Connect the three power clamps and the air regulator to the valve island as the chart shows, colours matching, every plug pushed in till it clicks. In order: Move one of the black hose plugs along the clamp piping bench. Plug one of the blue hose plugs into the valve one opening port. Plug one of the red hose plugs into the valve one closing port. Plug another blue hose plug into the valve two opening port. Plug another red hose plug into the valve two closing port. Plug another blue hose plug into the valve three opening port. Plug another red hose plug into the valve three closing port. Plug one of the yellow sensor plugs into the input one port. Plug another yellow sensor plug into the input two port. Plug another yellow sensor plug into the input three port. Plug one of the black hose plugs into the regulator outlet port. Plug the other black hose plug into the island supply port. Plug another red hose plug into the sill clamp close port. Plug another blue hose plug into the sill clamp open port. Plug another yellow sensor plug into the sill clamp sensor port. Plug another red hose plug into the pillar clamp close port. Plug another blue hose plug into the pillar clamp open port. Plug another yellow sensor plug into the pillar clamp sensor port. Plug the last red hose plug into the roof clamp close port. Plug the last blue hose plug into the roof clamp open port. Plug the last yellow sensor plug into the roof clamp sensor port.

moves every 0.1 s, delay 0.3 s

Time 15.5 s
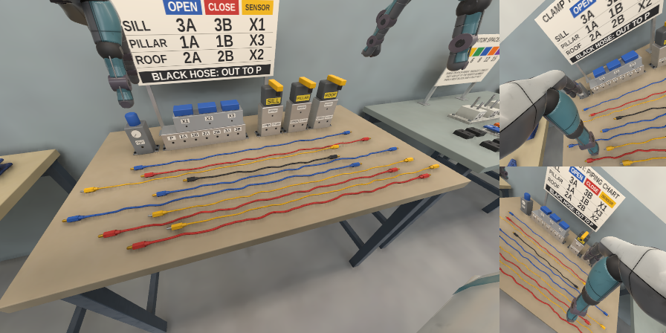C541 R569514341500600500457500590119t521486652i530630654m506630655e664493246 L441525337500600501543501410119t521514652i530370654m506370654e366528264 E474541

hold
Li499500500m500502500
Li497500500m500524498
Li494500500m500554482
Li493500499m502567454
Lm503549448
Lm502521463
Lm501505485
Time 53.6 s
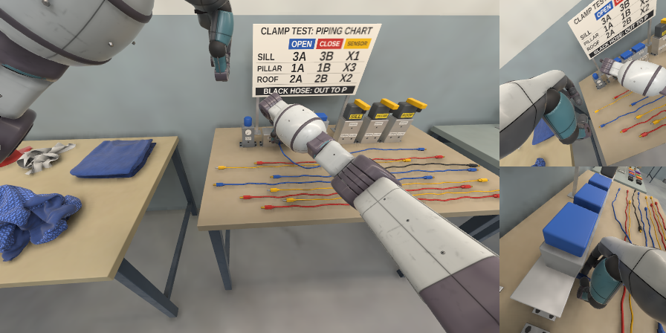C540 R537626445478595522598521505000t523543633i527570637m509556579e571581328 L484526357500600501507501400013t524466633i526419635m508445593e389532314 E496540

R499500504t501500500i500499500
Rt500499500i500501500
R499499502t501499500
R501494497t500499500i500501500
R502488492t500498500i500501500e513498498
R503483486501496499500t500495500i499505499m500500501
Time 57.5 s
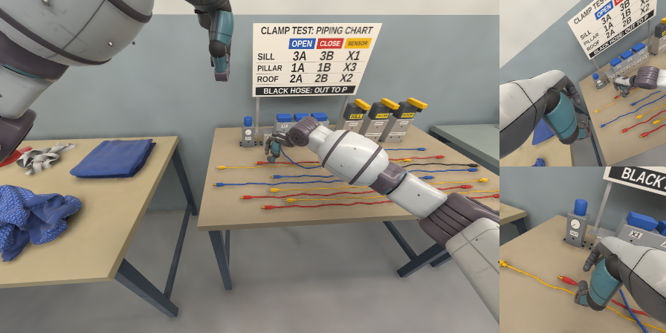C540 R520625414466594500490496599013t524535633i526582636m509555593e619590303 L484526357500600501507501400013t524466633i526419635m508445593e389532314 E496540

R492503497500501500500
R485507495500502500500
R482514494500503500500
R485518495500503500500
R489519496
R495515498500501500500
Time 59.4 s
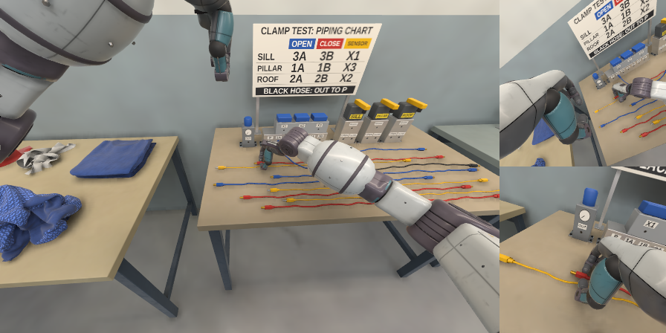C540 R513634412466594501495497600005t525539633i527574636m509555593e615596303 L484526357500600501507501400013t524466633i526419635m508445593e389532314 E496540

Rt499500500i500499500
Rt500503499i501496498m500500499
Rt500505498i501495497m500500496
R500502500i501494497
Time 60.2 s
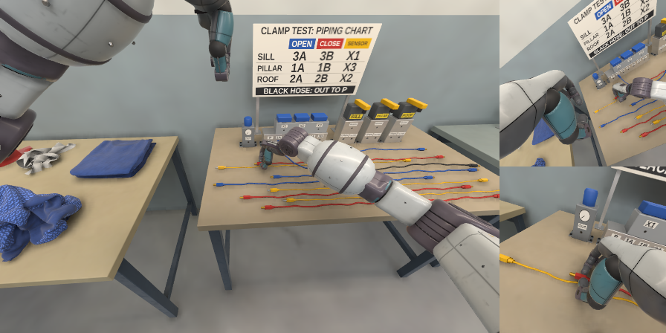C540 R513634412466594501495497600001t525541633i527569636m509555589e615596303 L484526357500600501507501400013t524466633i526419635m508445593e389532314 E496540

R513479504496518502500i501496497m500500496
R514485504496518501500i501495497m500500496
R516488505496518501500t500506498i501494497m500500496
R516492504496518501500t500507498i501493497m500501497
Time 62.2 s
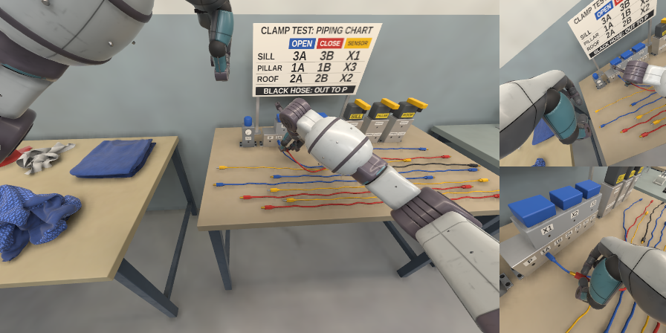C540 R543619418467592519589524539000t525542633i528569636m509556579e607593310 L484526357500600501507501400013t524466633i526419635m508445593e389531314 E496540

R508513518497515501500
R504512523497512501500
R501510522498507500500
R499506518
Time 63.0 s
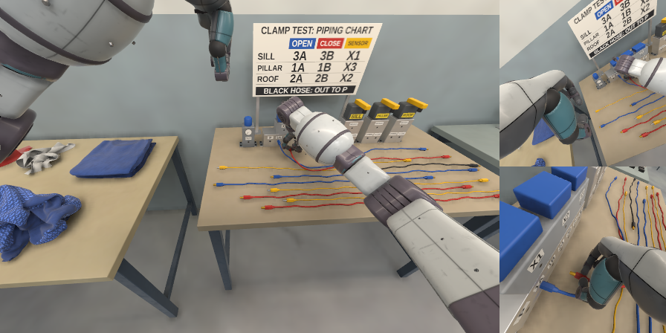C540 R550627431471593522596529504000t525542633i528569636m509556579e593590318 L484526357500600500507500400013t524466633i526419635m508445593e389531313 E496540

Ri500496498
Rm500500501
hold
Rm500500502
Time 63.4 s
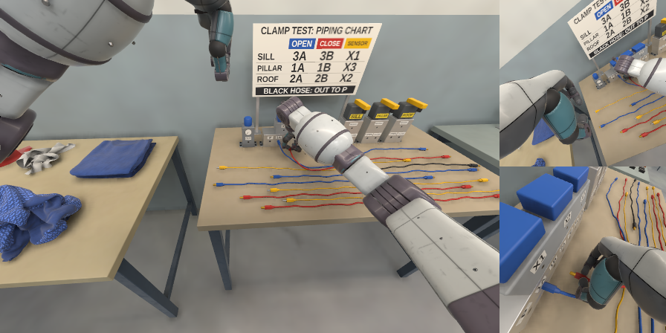C540 R549627431471593523596529505000t524541633i527569636m509556579e592590318 L484526357500600501507501400013t524466633i526419635m508445593e389532314 E496540

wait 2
R500498505501500500500
R500496512502501500500
R499496518
R498498520
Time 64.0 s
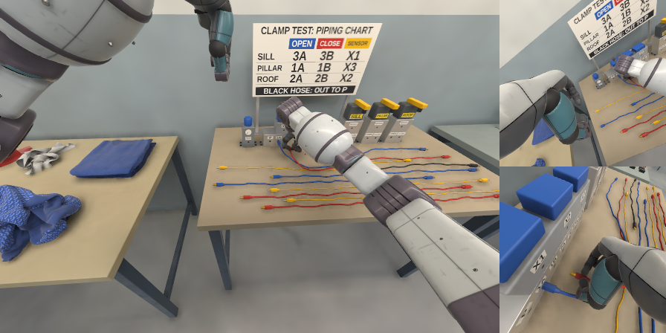C540 R549627431471593523596529505001t524541633i527569636m509556580e592590318 L484526357500600500507500400013t524466633i526419635m508445593e389532314 E496540

R498499517t501505498i501495497e489489508
R499499512i501494497m500500499
R500500509t501506497
R500499508t500505498m500500498
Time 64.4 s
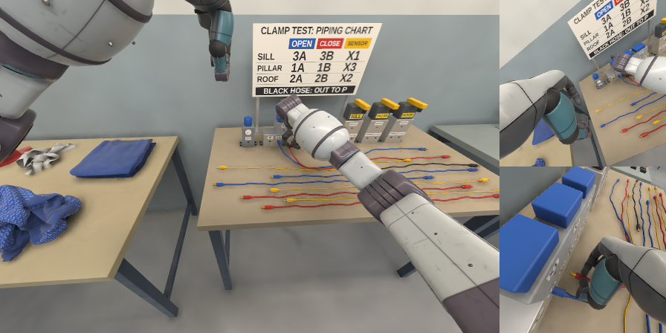C540 R549626438471593524596529504001t524541633i527569636m509556581e587588321 L484526357500600501507501400013t524466633i526419635m508445593e389531314 E496540

R500500506t500504499i501496498m500500499
Rt502505498i501495497
Ri501494496
Rt502506498i501493496
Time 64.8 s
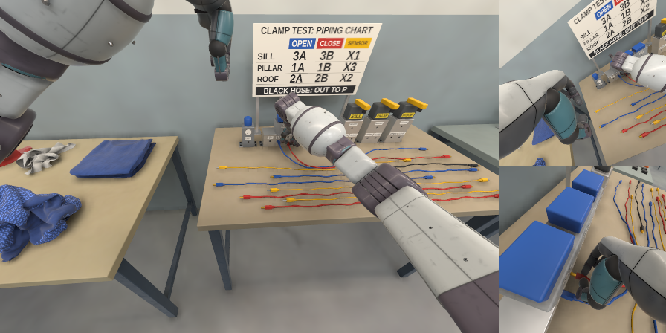C540 R549626442471593524596529504001t523541633i527569636m509556579e584584324 L484526357500600501507501400013t524466633i526419635m508445593e389531314 E496540

Rt502507497
Rt502508497i502492496
Rt502509496i502491494
R500499501t502510496i502489494
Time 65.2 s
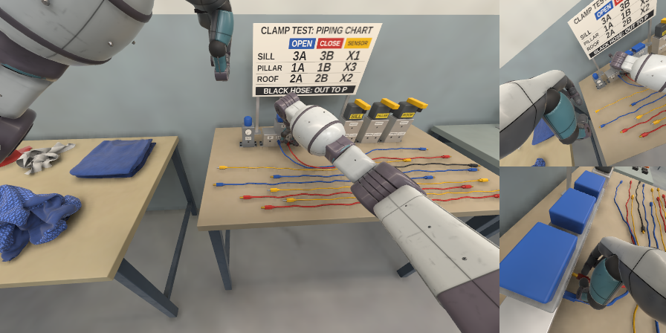C540 R549626443471593525596529504000t523541633i527569636m509556579e584584324 L484526357500600501507501400013t524466633i526419635m508445593e389531314 E496540

R500498500t502510495
R501498500
R502499500
R502501501t502507497i502492495m500500499
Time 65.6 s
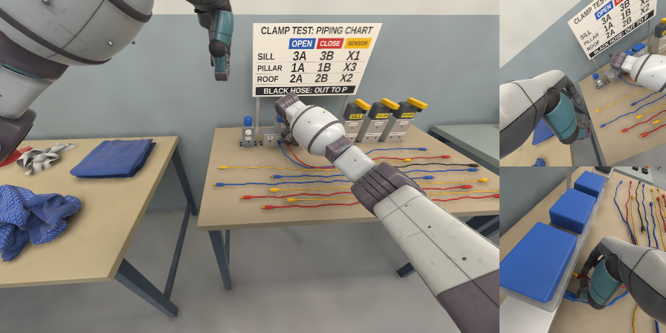C540 R549626443471593525596528504000t523542633i527569636m509556579e584584324 L484526357500600501507501400013t524466633i526419635m508445593e389531314 E496540

R502502501t502505498i501495496
R501503501i501494496
R500503501t502506498i501493496
R498503501t502508497i502492496
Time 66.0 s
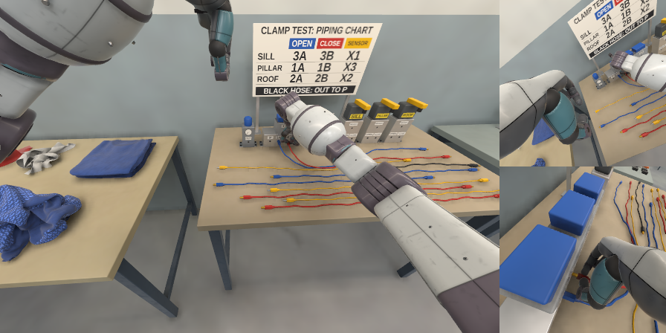C540 R549625443471593525596528504000t524542633i527569636m509556579e584584324 L484526357500600501507500400013t524466633i526419635m508445593e389531314 E496540

Ri502491495
R497500500t502510496i502490494
R497499501i502489494
R498499501
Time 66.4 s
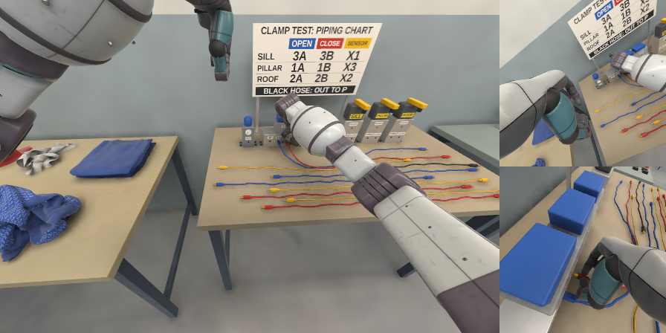C540 R549626443471593525596529504000t524542633i527569636m509556578e584584324 L484526357500600501507501400013t524466633i526419635m508445593e389531314 E496540

R499498501t502509496i502490494
R500497501t502510496i501489494
R500497502i501489493
R500498503
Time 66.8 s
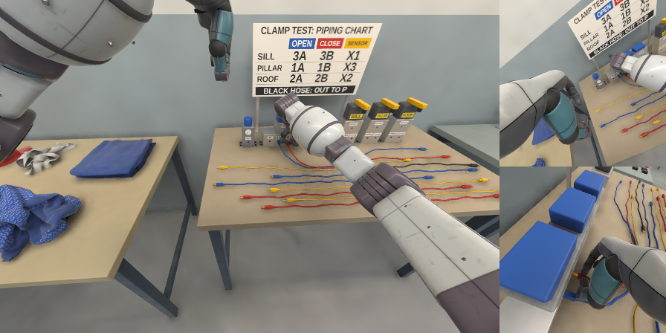C540 R549626443471593525596528504000t524542633i528569636m509556578e584584324 L484526357500600501507501400013t524466633i526419635m508445593e389531314 E496540

R500501505
R500501505
R500501505
hold
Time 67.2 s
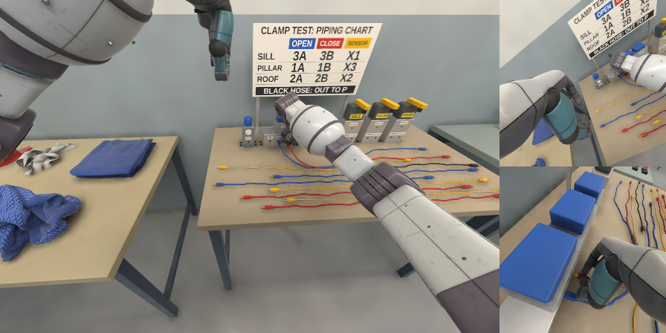C540 R549626443471593524596528504000t523542633i527569636m509556578e583584324 L484526357500600501507501400013t524466633i526419635m508445593e389531314 E496540

hold
hold
hold
hold
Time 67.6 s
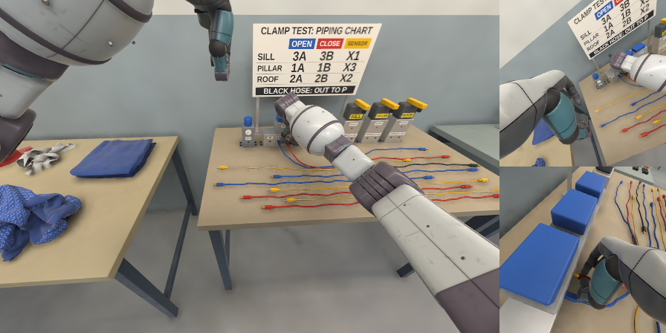C540 R549626444471593525596528504000t522542633i527569636m509556578e583584324 L484526357500600501507501400013t524466633i526419635m508445593e389531314 E496540

hold
hold
R499496501
R499495499
R500496500
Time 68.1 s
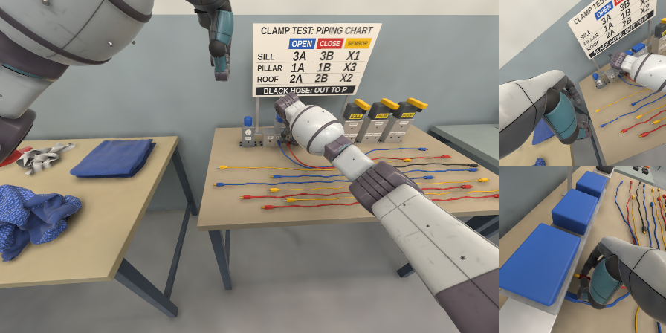C540 R549626444471593525596528504000t522542633i527569636m509556578e583584324 L484526357500600501507501400013t524466633i526419635m508445593e389531314 E496540

R502499500
R503502501t504509496i502490495
R503504501t504510495i502489494
R501505501t504509496i502490495
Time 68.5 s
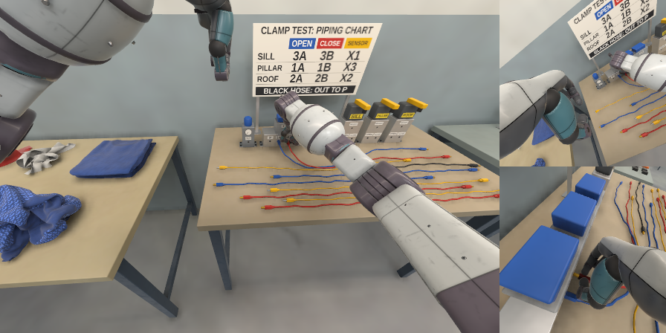C540 R549625443471593525596528504000t523542633i527569636m509556578e583584324 L484526357500600500507500400013t524466633i526419635m508445593e389531314 E496540

R499505501t503510495i502489494
R497504501t504511495i502490494
R496503501
R496500501
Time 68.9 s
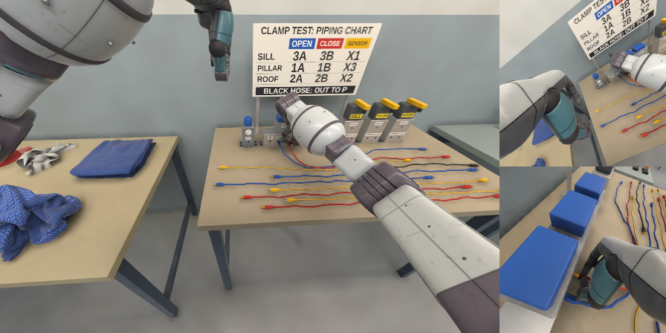C540 R550626444471593525596528505000t524542633i527568636m509556578e583584324 L484526357500600501507501400013t524466633i526419635m508445593e389531314 E496540

R496498500t503509496i502491495
R498496500t502506498i501494497
R498494500i501495497
R500494500i501493496
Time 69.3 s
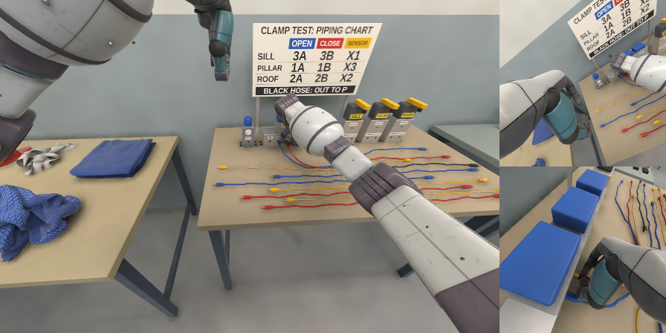C540 R549627444471593525596528504000t525542633i527568636m509556578e582584324 L484526357500600500507500400013t524466633i526419635m508445593e389531313 E496540

R501495500t502507496i502492495
R501499502t501508496i502490494
R501501504t501509496i502489494
R501501504t501510495i502488493
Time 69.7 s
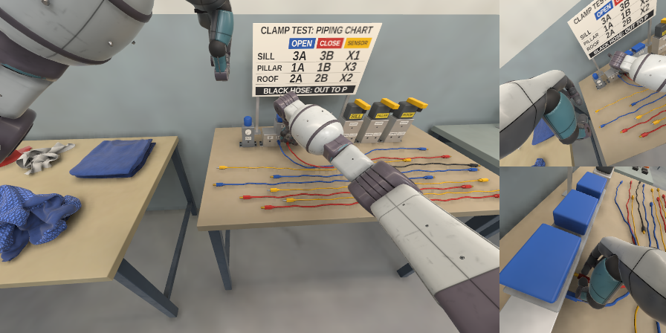C540 R548625444471593524596529504000t526542634i527570637m509556578e582584324 L484526357500600500507500400013t524466633i526419635m508445593e389531313 E496540

R500501503t502510495
R500500502
hold
hold
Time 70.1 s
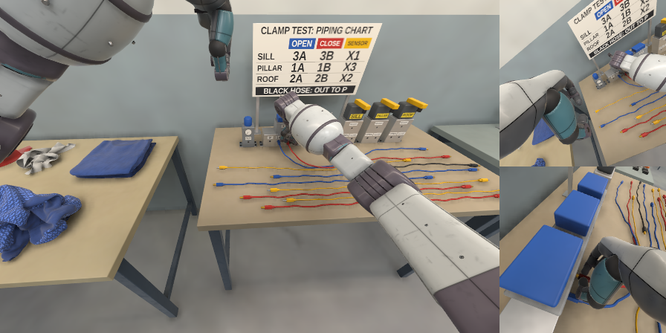C540 R549626445471593524596529504000t525542634i527569636m509556578e581583325 L484526357500600501507501400013t524466633i526419635m508445593e389531314 E496540

hold
R500500504t503515492i504484490m500500501
R500500507t503518491i504481488
R500499508t503520490i504480487
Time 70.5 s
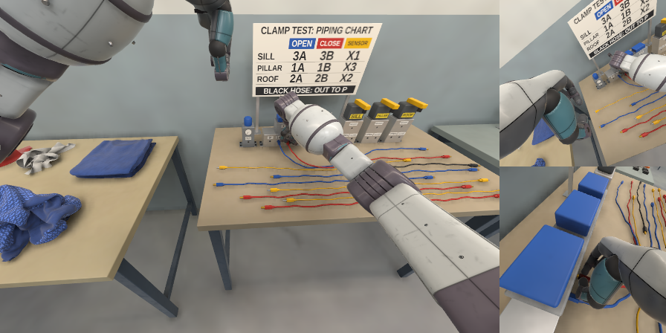C540 R549626445471593525596529504000t525542634i527569636m509556578e581583325 L484526357500600501507501400013t524466633i526419635m508445593e389531314 E496540

R500499508
hold
hold
hold
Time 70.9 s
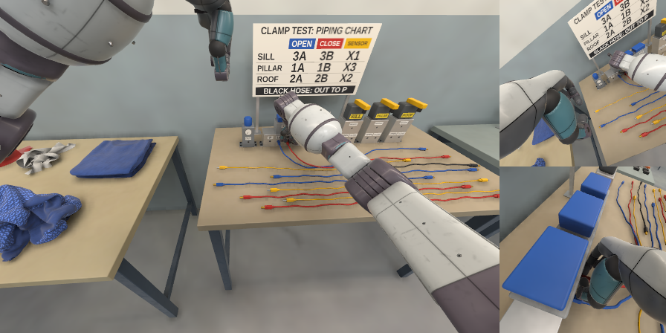C540 R549626447471593524596529504000t523543634i527569637m509556579e580583326 L484526357500600501507501400013t524466633i526419635m508445593e389531314 E496540

hold
Rt504515493i502484490
R500499501t502505498i501494497
R500498500t500499500i499500500
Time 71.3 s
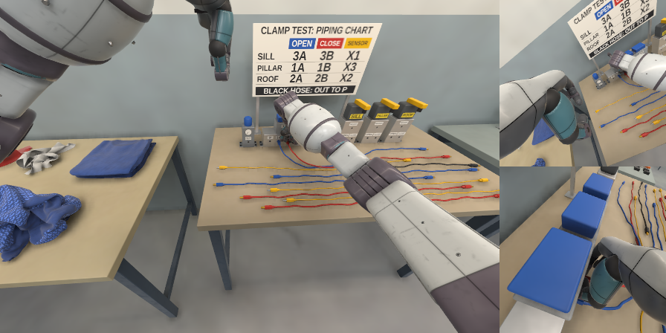C540 R549626447471593525596529504000t523543634i528569637m509556579e579582326 L484526357500600501507501400013t524466633i526419635m508445593e389531314 E496540

hold
R500499499t499499499i499501499
R500499498t500498499i500501499
R502494495t500496500i500503499e508498499
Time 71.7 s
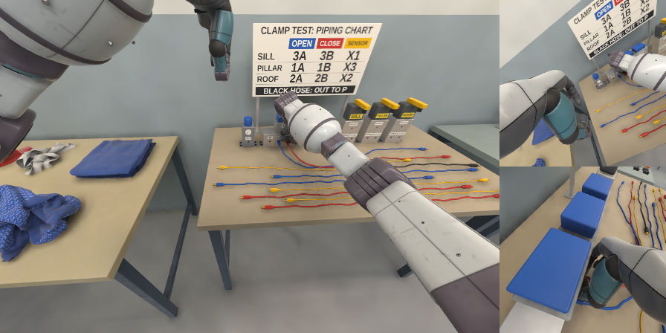C540 R549626447471593525596529504000t523542634i528570637m509556579e579582326 L484526357500600500507500400013t524466633i526419635m508445593e389531313 E496540

R504487492500499500500t500494500i499509499m500499504e514497497
R506482484501495500500t500492501i498511498m500499508
R507481477502491499500t501494500i498508499m500498509
R507484473502486499500t501498500m500500508
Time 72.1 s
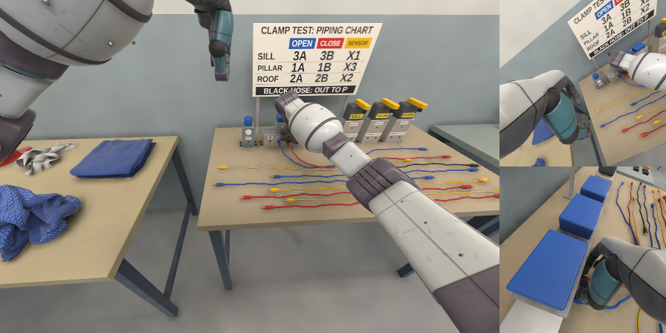C540 R549624446471593525596528504004t523540633i528573637m509556579e581582325 L484526357500600500507500400013t524466633i526419635m508445593e389531313 E496540

R505487474503483499500m500500506
R503493474503481499500
R502496476503480499500t500501500i500499500e538506479
R501497477503480499500m500500501
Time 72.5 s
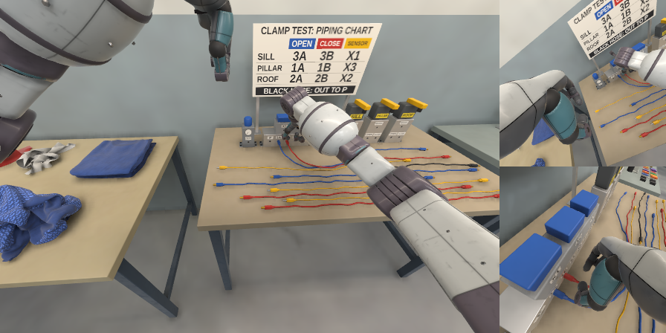C540 R551617437469592524595526519014t524534634i526582635m509554589e593585320 L484526357500600500507500400013t524466633i526419635m508445593e389532314 E496540

R500498477503481499500
R499499477504481499500
R500499478504481499500
R500500479504481499500
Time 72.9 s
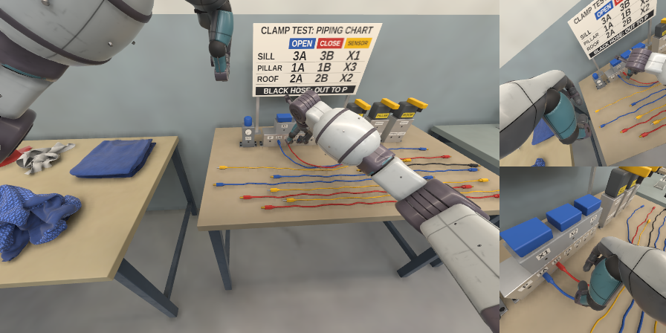C540 R552615426466592520586522546013t524535634i526582635m509554592e609587312 L484526357500600500507500400013t524466633i526419635m508445593e389532313 E496540

R500500479503481499500e527498479
R500501480503481498500e526497480
R500501480504481499500e525497480
R499502480504481499500
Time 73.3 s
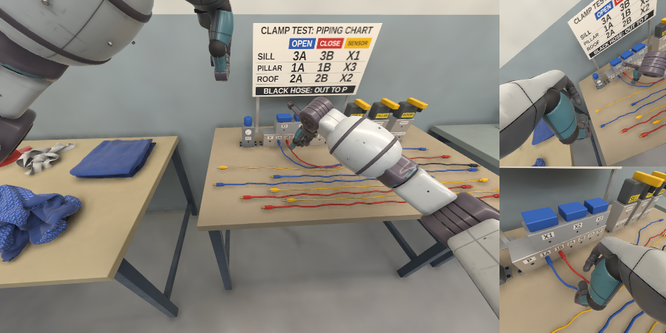C540 R551615417464592516571516568012t524535634i526581635m509554592e620589303 L484526357500600500507500400013t524466633i526419635m508445593e389531314 E496540

R499500480504481499500
R498502479503481499500
R497503479503481499500
R495504479504481499500
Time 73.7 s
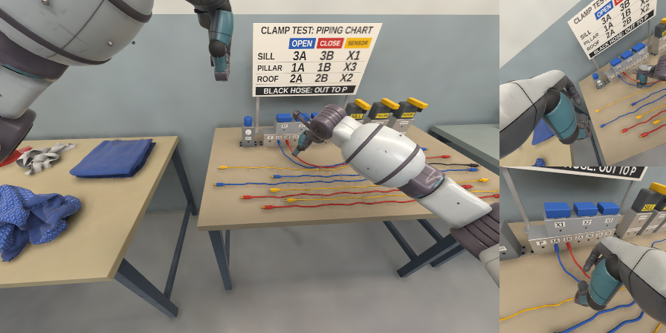C540 R551615408463592511551510585012t524535634i526581635m509554592e630588294 L484526357500600500507500400013t524466633i526419635m508445593e389531313 E496540

R494505480504481499500
R491508480504481499500
R488510481503481499500e511496488
R483513483503481499500
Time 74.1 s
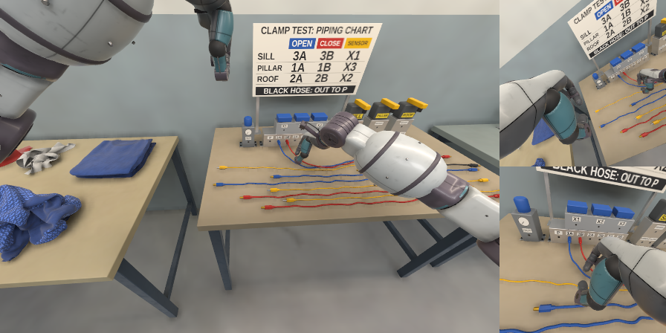C540 R549616399464593506526504596012t524535634i526581635m509554592e638587287 L484526357500600500507500400013t524466633i526419635m508445593e389531314 E496540

R481514487503482499500
R480516491502487499500
R483514495502492500500
R489508498
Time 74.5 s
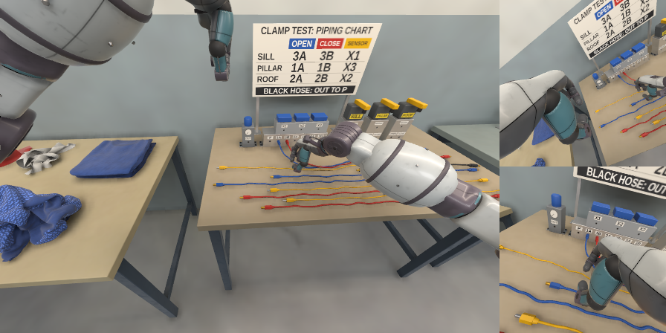C540 R543621392465594501500498600012t524535634i526581635m509554592e642587282 L484526357500600501507501400013t524466633i526419635m508445593e389531314 E496540

hold
hold
hold
hold
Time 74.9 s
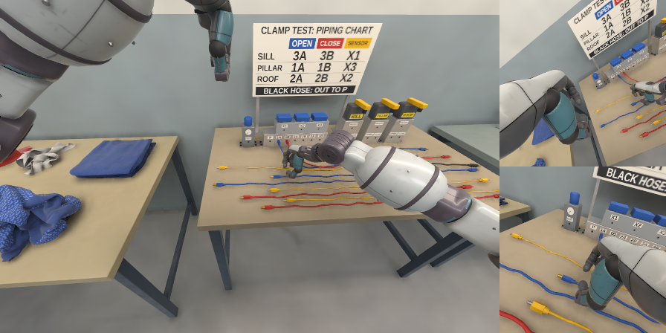C540 R538625390466594500489496599012t524535634i526581635m509554592e641589282 L484526357500600500507500400013t524466633i526419635m508445593e389531313 E496540

R492503498
R484507496500502500500
R480514495499503500500
R483519496499503500500
R489520498500502500500
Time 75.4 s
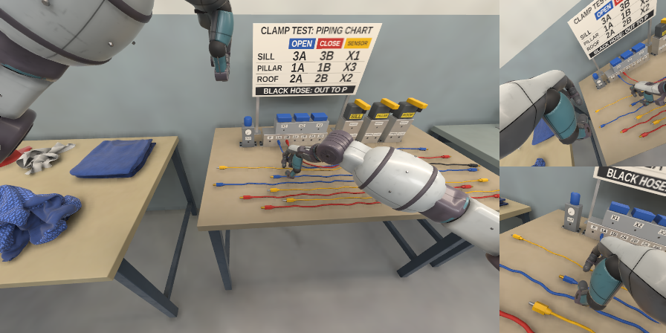C540 R536626389465594500490496599012t524535634i526581635m509554592e640590282 L484526357500600501507500400013t524466633i526419635m508445593e389531314 E496540

R496516499e497505499
R500508499500501500500
R500503499
hold
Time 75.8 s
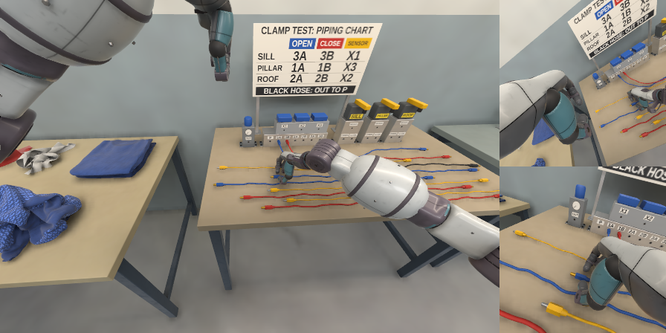C540 R530633388465594501493497600012t524535634i526581635m509554592e636595283 L484526357500600500507500400013t524466633i526419635m508445593e389531313 E496540

Rt500499500
Rt500500501i500498500
Rt500503500i501495500
Rt500504500
Rt500504500i501495500
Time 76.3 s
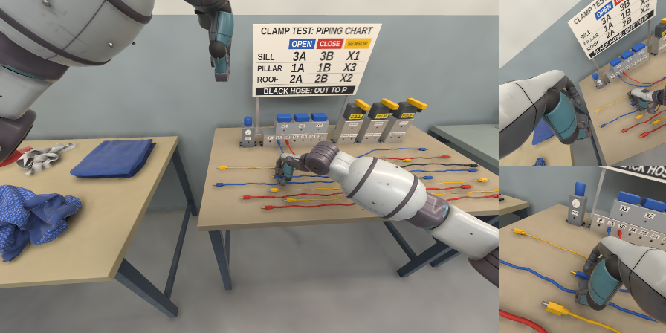C540 R530634388465594501494497600012t524535633i526581635m509554592e636595283 L484526357500600501507501400013t524466633i526419635m508445593e389532314 E496540

Ri500495500
Rt500502500i500495500
Rt500503500i501495500
Rt500504500i501495500
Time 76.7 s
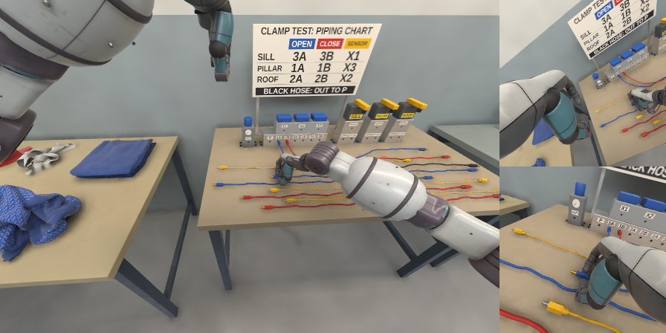C540 R530634388465594501494497600006t524538633i527576635m509554592e636595284 L484526357500600501507501400013t524466633i526419635m508445593e389532314 E496540

Rt500504500i501495500
Rt500501499i500498499
Rt500504498i500496498m500500498
Rt500505498m500500497
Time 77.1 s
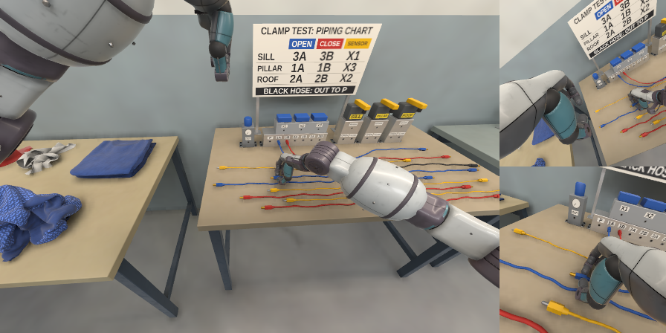C540 R530634388465594501494497600001t525540633i527570636m509554592e636595283 L484526357500600501507501400013t524466633i526419635m508445593e389532314 E496540

R500500501i501496498m500500496
R501493502m500500496
R502485505500502500500
R504479510499508501500m500500497
R505477515497515501500t500505498i500495498m500500497
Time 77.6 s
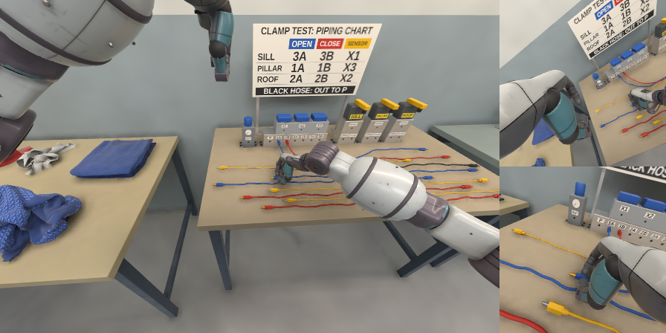C540 R530634388465594501494497600000t524541633i527569635m509554589e636595283 L484526357500600501507501400013t524466633i526419635m508445593e389532314 E496540

R507481518496518501500m500500496
R508485519496518501500t500506498m500500496
R509490519496518501500i501494497m500500496e488498515
R509492519496519501500t501507497i502493496m500501497
